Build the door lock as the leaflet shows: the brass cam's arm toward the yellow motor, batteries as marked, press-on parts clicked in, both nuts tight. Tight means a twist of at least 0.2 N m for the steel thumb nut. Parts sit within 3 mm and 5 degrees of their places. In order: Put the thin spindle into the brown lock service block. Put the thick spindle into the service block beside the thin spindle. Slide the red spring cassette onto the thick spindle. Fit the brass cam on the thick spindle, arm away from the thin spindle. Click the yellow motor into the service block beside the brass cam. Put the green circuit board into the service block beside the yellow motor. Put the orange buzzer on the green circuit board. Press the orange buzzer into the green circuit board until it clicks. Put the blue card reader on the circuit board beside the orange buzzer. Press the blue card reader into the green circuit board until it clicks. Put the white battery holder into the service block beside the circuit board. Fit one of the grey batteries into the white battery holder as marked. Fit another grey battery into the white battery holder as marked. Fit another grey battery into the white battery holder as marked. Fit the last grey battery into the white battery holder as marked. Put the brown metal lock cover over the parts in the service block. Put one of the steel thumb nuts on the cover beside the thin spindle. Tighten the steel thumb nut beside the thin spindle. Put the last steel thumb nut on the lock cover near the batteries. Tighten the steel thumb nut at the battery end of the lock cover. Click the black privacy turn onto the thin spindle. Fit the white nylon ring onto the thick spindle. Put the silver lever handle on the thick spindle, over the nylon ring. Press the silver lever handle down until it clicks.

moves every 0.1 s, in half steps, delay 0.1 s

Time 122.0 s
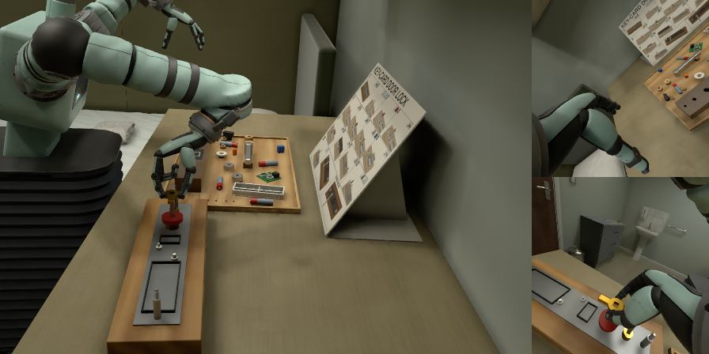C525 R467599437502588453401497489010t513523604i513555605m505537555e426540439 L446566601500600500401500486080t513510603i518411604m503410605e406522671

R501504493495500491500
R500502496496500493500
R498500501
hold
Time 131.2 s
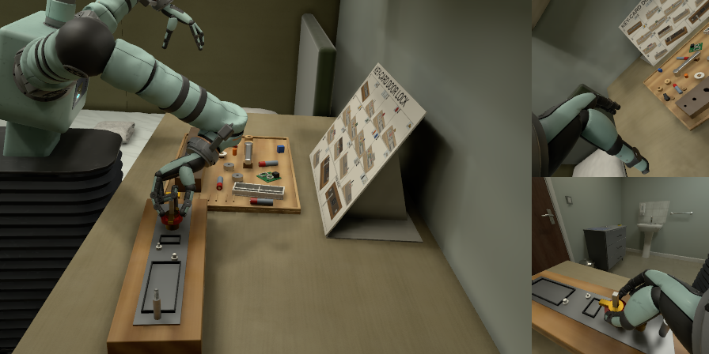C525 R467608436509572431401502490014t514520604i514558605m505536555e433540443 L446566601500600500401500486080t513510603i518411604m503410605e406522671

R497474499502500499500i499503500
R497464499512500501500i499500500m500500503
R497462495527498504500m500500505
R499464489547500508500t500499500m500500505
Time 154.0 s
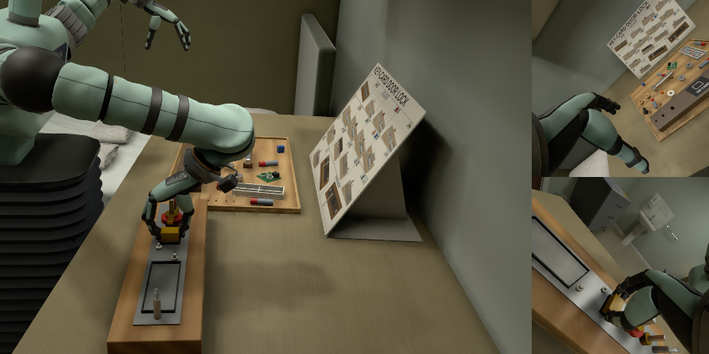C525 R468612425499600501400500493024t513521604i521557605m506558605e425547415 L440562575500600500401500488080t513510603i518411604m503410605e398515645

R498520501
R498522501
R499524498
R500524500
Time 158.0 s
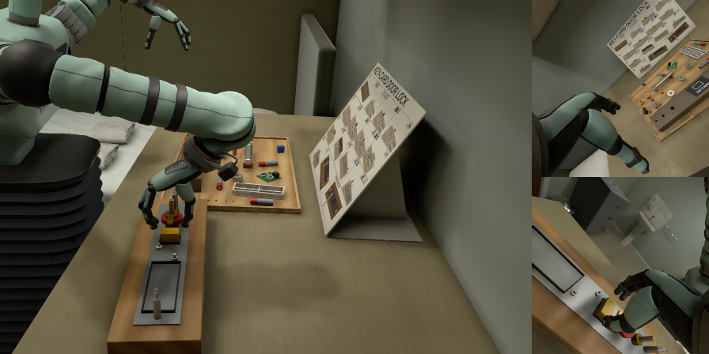C525 R468606425500600501400500493038t513514604i520564606m505564605e423544415 L440562575500600500401500488080t513510603i518411604m503410605e398515645

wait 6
Ri499501500
Rt499495501i498507501m499492496
Rt500486501i496516501m499481483
Rt500479500i495521499m499475468
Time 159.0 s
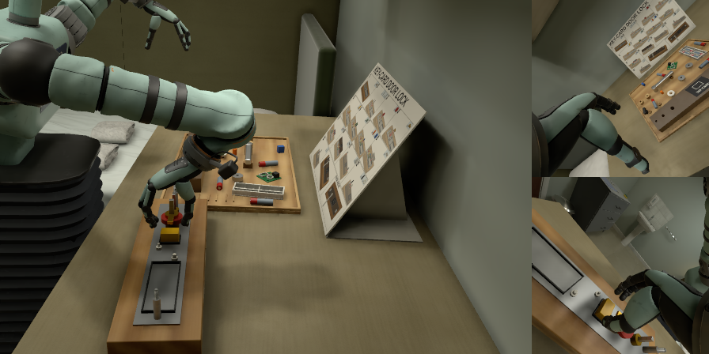C525 R468606425499600501400499493040t513511605i519569606m505559603e423544415 L440562575500600500401500488080t513510603i518411604m503410605e398515645

Rt500481498i494517497m500483464
Ri496509497m501492476
Rm501499490
Rm501499496
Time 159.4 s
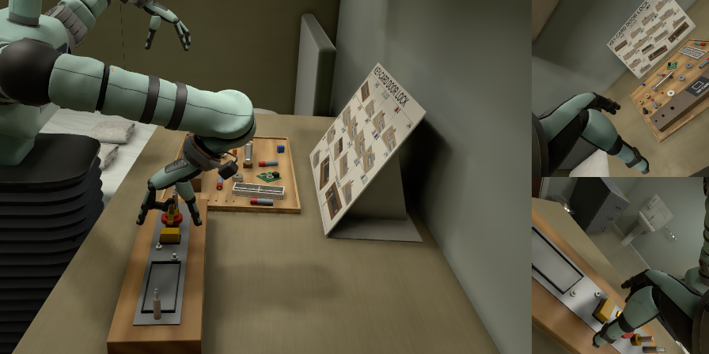C525 R468606425499600501400499493059t513490604i513588604m505537565e423544415 L440562575500600500401500488080t513510603i518411604m503410605e398515645

Rm500500498
R501486508500498500500t500505501i500489501
R507468521500492500500t500510501i500484502
R517448539500484500500t500513501i500484501
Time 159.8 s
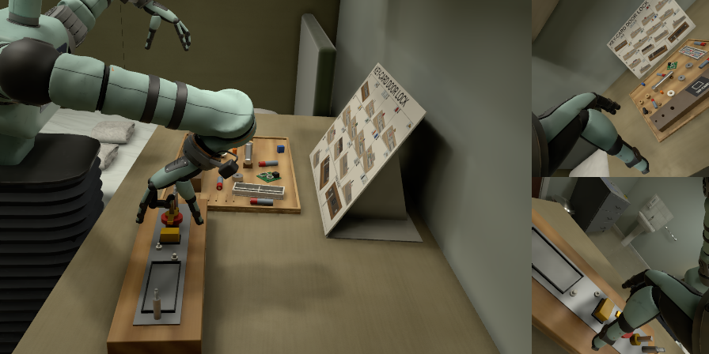C525 R469604426499600501400499492054t513493604i513582605m505537562e424543416 L440562574500600500401500488080t513510603i518411604m503410605e398515645

R528428560500474500500t500512500i500487500
R536434579500460500500t500511500i500488500e546444563
R543464593499444498500t500512500i500488500e554454573
R548494600499430498500t500511500i500495500e562478579
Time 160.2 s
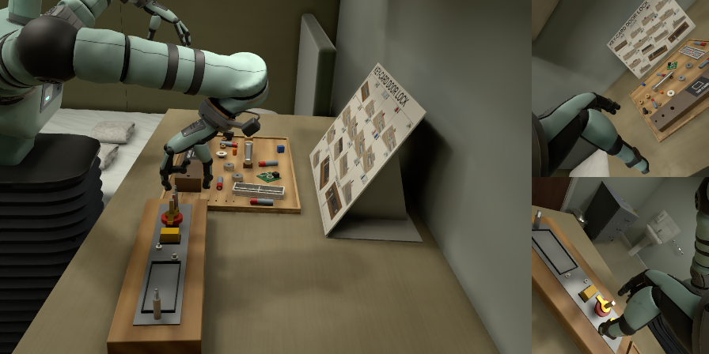C525 R476592440499600501406500467031t513507605i513565605m505537562e433533427 L440562575500600500401500488080t513510603i518411604m503410605e398515645

R552520605499420498500t500509500i500495500
R552532607501414497500t500501500i500496500
R553536609501412497500t501512498i502483496m500500498
R553538609501412497500t500503500i500499500m500499500
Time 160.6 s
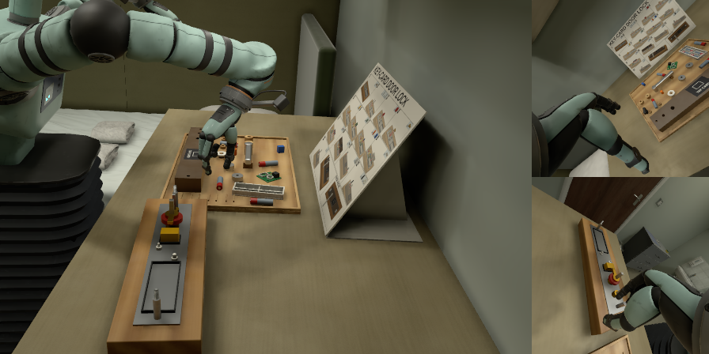C525 R488597463499600500443500418018t513516605i513558605m505537562e445533445 L440562575500600500401500488080t513510603i518411604m503410605e398515644

R551538610501414497500t500509498i500495498m500500499
R551536610501414497500t500499501i499508502m500500501
R553536609501414497500
R553536605502418499500
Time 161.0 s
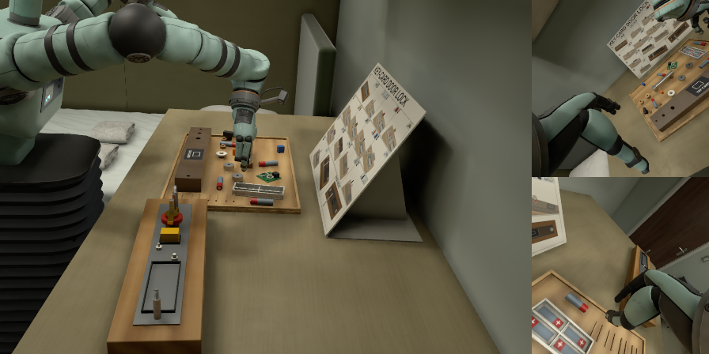C525 R500606487499600499505499400011t513523604i513555605m505536562e452537462 L440562575500600500401500488080t513510603i518411604m503410605e398515644

R550536599504426499500t500499500e520544554
R544536589503440497500e516546549
R537530574503458497500e512542549
R528522558503472497500e509540541
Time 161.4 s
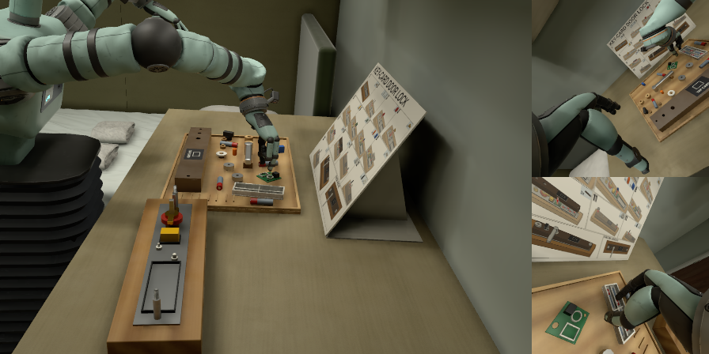C525 R511614508499600499553500415014t513521605i513558606m505536562e456545474 L440562575500600500401500488080t513510603i518411604m503410605e398515644

R518516536501482497500e506530530
R510508518502490499500
R504502505
hold
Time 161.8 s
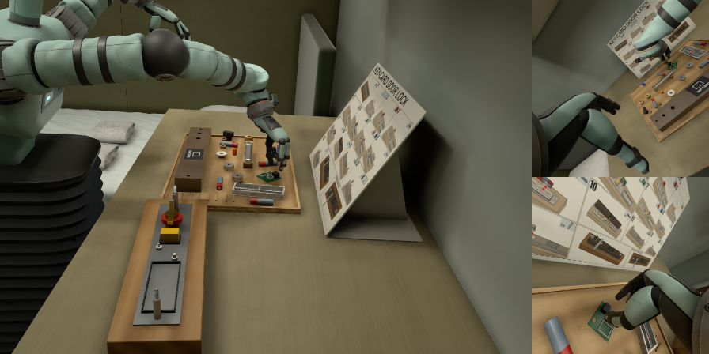C525 R515617516500600500563500423014t513521605i513558606m505536562e456549478 L440562575500600500401500488080t513510603i518411604m503410605e398515645

R497498497
hold
hold
hold
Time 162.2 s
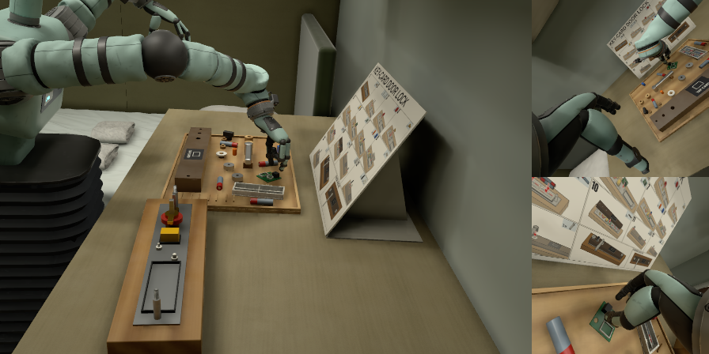C525 R515617516500600500563500422014t513521605i513558606m505536562e456549478 L440562575500600500401500488080t513510603i518411604m503410605e398515645

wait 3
R499512496
R499526496
R499524496
R499514496
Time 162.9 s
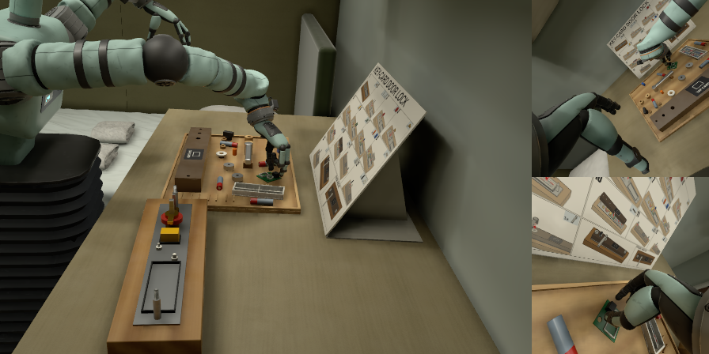C525 R515621516500600500563500422014t513521605i513558606m505536562e457551478 L440562575500600500401500488080t513510603i518411604m503410605e398515645

R497506499
R497500499500500500500
R497498499
hold
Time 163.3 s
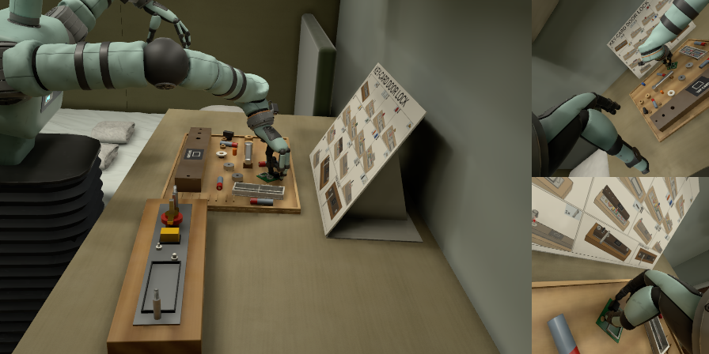C525 R515623516500600500563500422014t513521604i513558606m505536562e457552478 L440562575500600500401500488080t513510603i518411604m503410605e398515645

Rt499499500
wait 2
Rt500504500i500493499
hold
Rt500505500i500494500
Rt500504500i500496500
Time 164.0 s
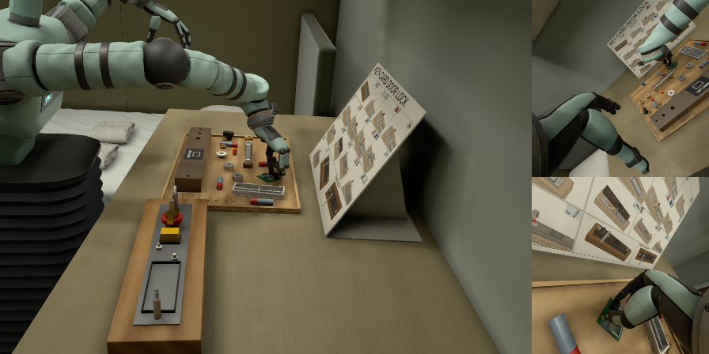C525 R515623516500600500563500422008t513524605i513553605m505536562e457552478 L440562575500600500401500488080t513510603i518411604m503410605e398515645

Rt500503499i500497499
Rt500506498i501493497m500500499
Rt500508498i501491497m500500497
Rt500509498i501491498
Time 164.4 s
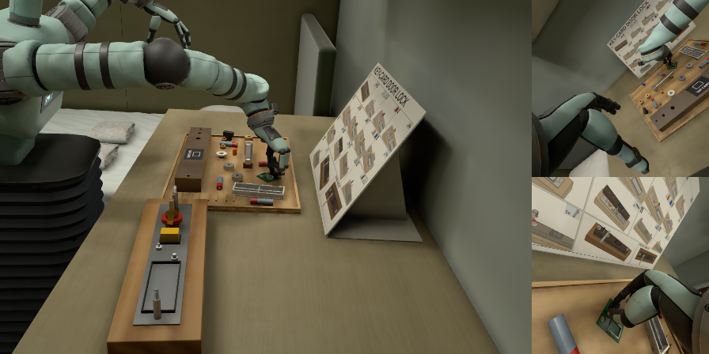C525 R515623516500600500563500422004t513527604i513550604m505537561e457552478 L440562575500600500401500488080t513510603i518411604m503410605e398515645

Rt501510498m500500497
Rt501510497i502490497m500500497
Rt501512496i502488495
Rt501513496i502486495m500500498
Rt501514495m500500498
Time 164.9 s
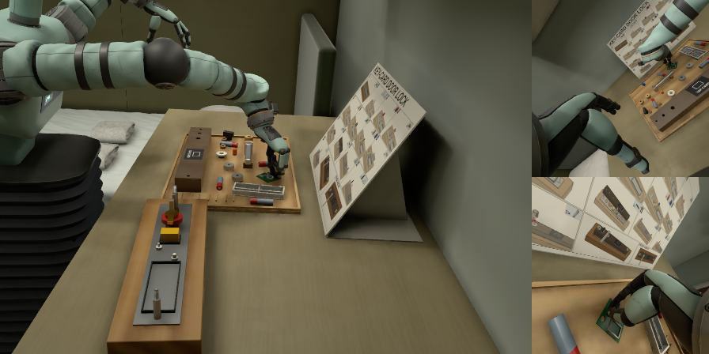C525 R515623516500600500563500422003t513528604i513549605m505537557e457552478 L440562575500600500401500488080t513510603i518411604m503410605e398515645

Rt502515495i503485494
Rt503516495
hold
Rt502516495i502485494
hold
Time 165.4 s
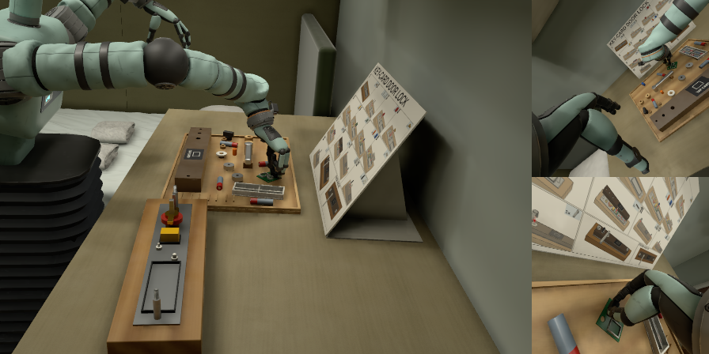C525 R515623516500600500563500422002t514528604i515549605m505537556e457552478 L440562575500600500401500488080t513510603i518411604m503410605e398515645

hold
Rt501516494
hold
hold
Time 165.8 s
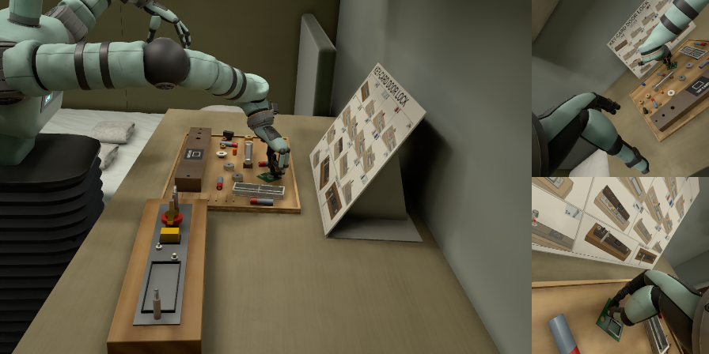C525 R515623516500600500563500422002t513528604i515549605m505537556e457552478 L440562575500600500401500488080t513510603i518411604m503410605e398515645

hold
hold
R497484499
R497468499
R497464499
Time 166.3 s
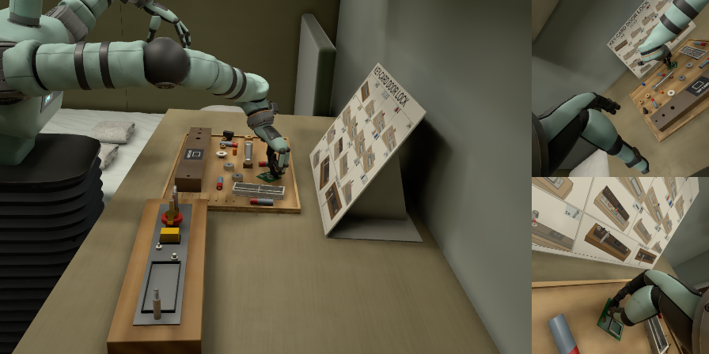C525 R515621516500600500563500422002t513528604i515549605m505537556e456550478 L440562575500600500401500488080t513510603i518411604m503410605e398515645

R497470499
R497482499
R497492499
R499496498
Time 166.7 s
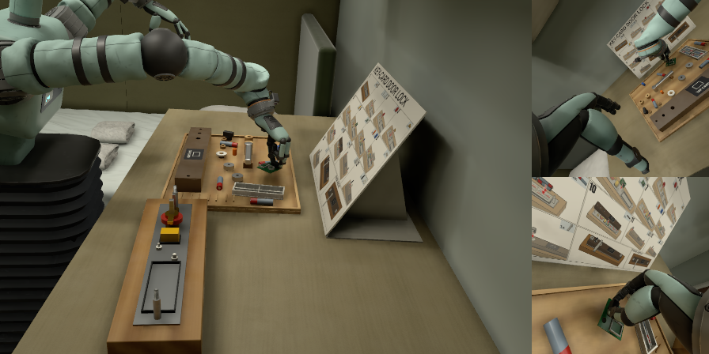C525 R515616516500600500563500422002t513528604i515549605m505537556e456548477 L440562575500600500401500488080t513510603i518411604m503410605e398515645

R499496498
hold
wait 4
R497498497
hold
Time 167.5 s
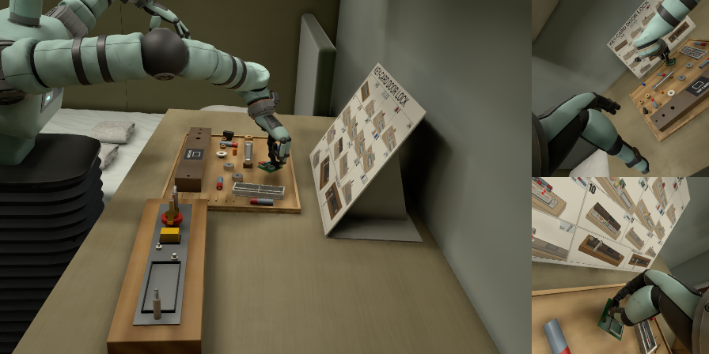C525 R515616516500600500563500422002t513528604i515549605m505537556e456548477 L440562575500600500401500488080t513510603i518411604m503410605e398515645

hold
hold
R496476495500502500500
R494458487500506500500
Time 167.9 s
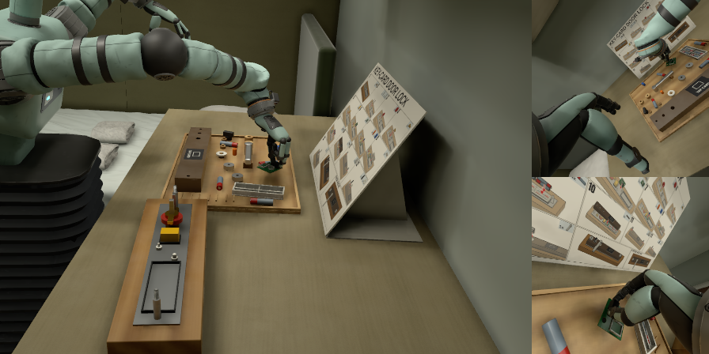C525 R515614515500600500563500422002t513528604i515549605m505537556e456546477 L440562575500600500401500488080t513510603i518411604m503410605e398515645

R482462466500520500500
R470476442500536500500
R459480413501554502500
R449478390499568503500
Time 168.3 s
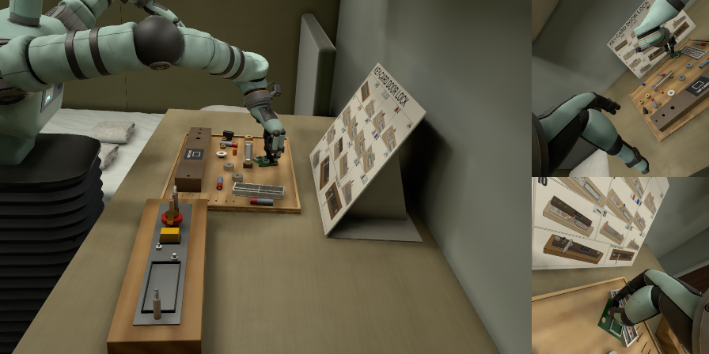C525 R509608503500600501540501408002t513528604i515549605m505537556e454540469 L440562575500600500401500488080t513510603i518411604m503410605e398515645

R447476383498574501500
R443476380499576503500
R442476380499576503500
R443474380499578503500e470494421
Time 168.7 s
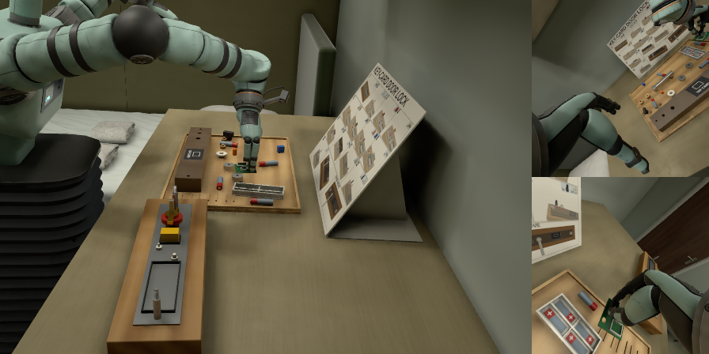C525 R498603477500600501485501401002t513528604i515549605m505537556e449535453 L440562575500600500401500488080t513510603i518411604m503410605e398515645

R443476378499578503500
R443476378499578503500
R442476380499576503500
R442476380499576503500
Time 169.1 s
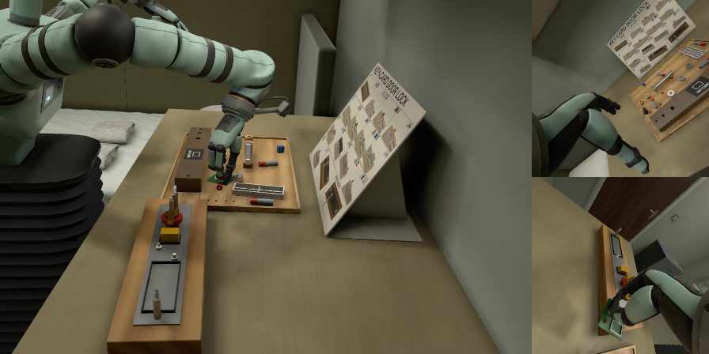C525 R485598451500600501433501426002t513528604i515549605m505537556e439534434 L440562575500600500401500488080t513510603i518411604m503410605e398515645

R442476380497578503500
R444476382497576503500
R446476387499572503500
R449482397499566503500
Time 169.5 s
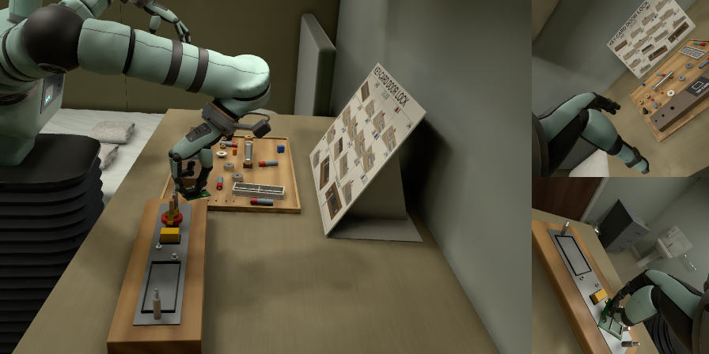C525 R474594425499600502404499474002t513528604i515549605m505537556e427534421 L440562575500600500401500488080t513510603i518411604m503410605e398515645

R458500417499554503500
R470522442498538501500
R483550468498522501500
R492568488498508501500
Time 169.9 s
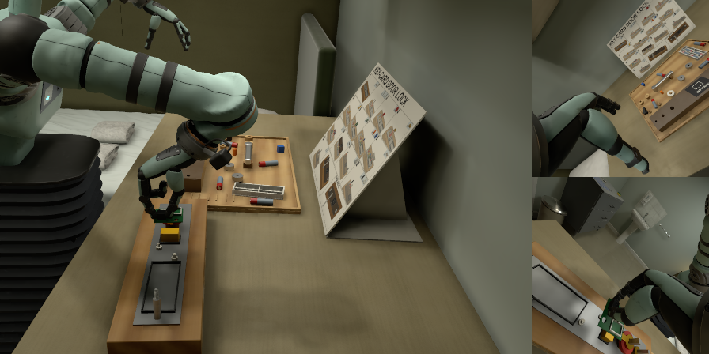C525 R467599411498600502400498504002t513528604i515549605m505537556e422538415 L440562574500600500401500488080t513510603i518411604m503410605e398515645

R495558497498502501500
R497538503
R497516503
hold
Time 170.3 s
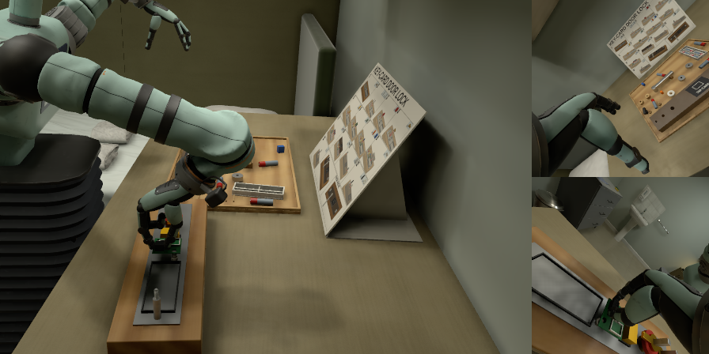C525 R467610411498600501400497505002t513528604i515549605m505537556e423543415 L440562575500600500401500488080t513510603i518411604m503410605e398515645

hold
hold
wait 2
R499494504
hold
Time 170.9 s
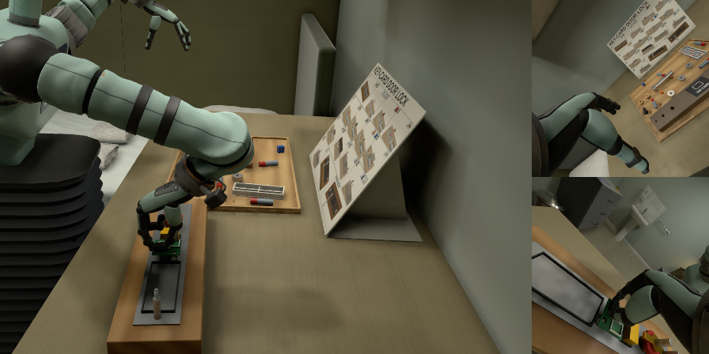C525 R467609411498600501400498505002t513528604i515549605m505537556e423543415 L440562575500600500401500488080t513510603i518411604m503410605e398515645

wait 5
R497496503
hold
hold
R496498501501502497500
hold
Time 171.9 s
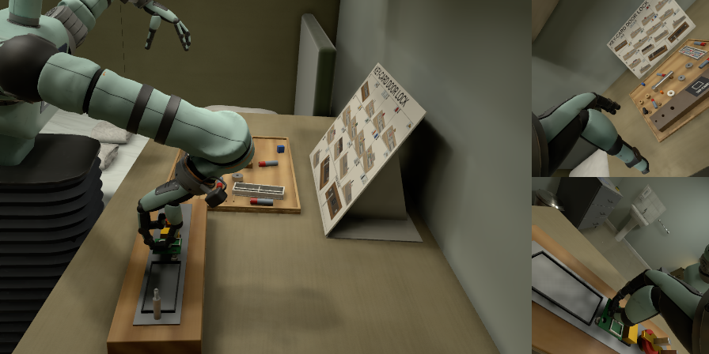C525 R467609411498600501400498505002t513528604i515549605m505537556e423543414 L440562575500600500401500488080t513510603i518411604m503410605e398515645

R498502501
R498506501
R498506501
R497506503
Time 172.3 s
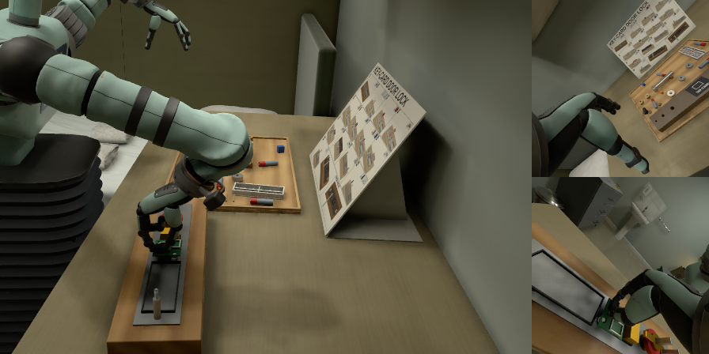C525 R467611411499600502400499506002t513528604i515549605m505537556e423543414 L440562575500600500401500488080t513510603i518411604m503410605e398515645

R497502503
hold
hold
hold
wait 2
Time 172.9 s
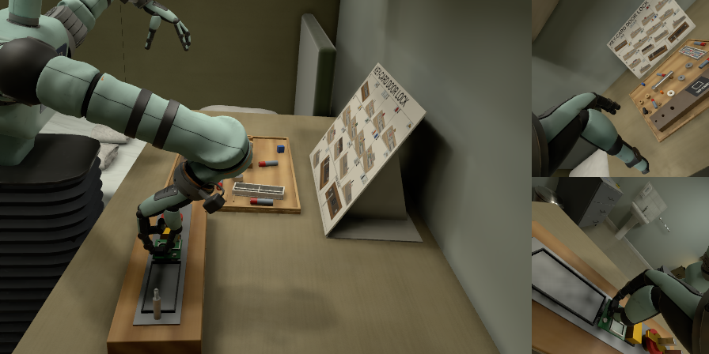C525 R467611411499600502400499506002t513528604i515549605m505537556e423544414 L440562575500600500401500488080t513510603i518411604m503410605e398515645

hold
R499492503
R497484503
R497486503
hold
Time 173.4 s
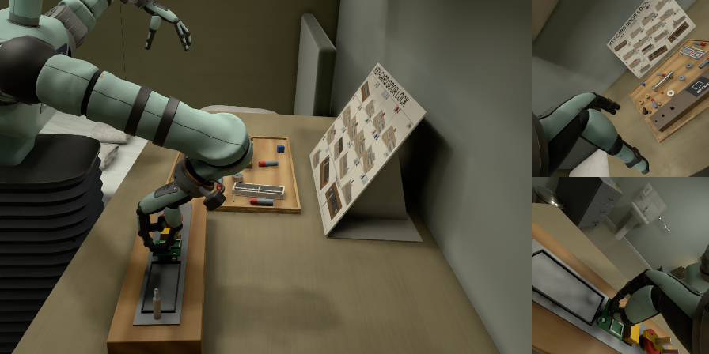C525 R467610411499600502400499506002t513528604i515549605m505537556e422543414 L440562575500600500401500488080t513510603i518411604m503410605e398515645

hold
R498496501
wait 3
R498496501498502501500
hold
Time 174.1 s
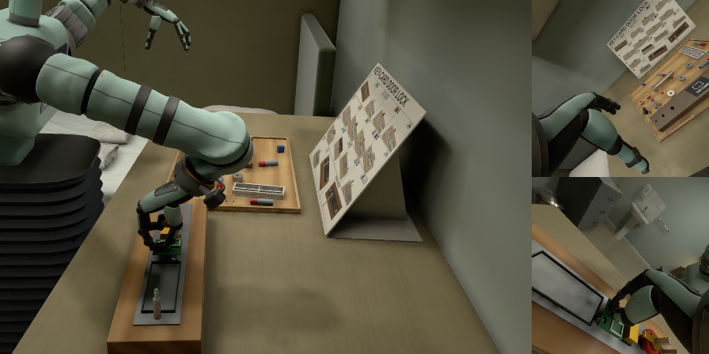C525 R467610411499600502400499506002t512528604i515549605m505537556e423543414 L440562575500600500401500488080t513510603i518411604m503410605e398515645

R498498501
R496502501
R496506501
R499506503
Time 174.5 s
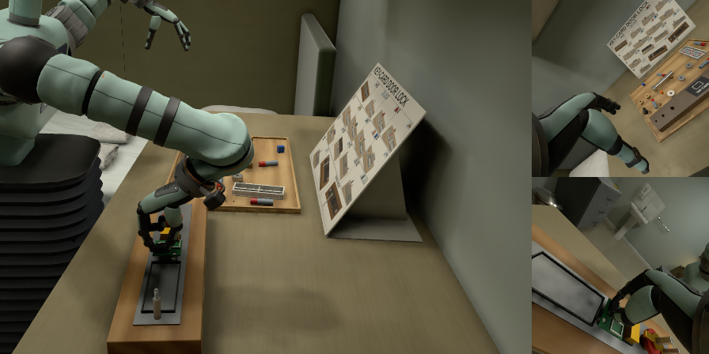C525 R467611411498600501400498507002t512528604i515549605m505537556e423543414 L440562575500600500401500488080t513510603i518411604m503410605e398515645

R499504503
hold
hold
hold
